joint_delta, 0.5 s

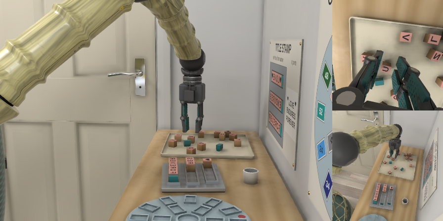R joints 131 3 40 83 -35 -62 -1, 800 72 858, 0 -1 -100, 72 -69 0, 30. Torso joints 419. Camera 147 -1005 1150, 45 87 -18, 89 -46 -1

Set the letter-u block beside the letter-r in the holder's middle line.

R490499493507494518502500
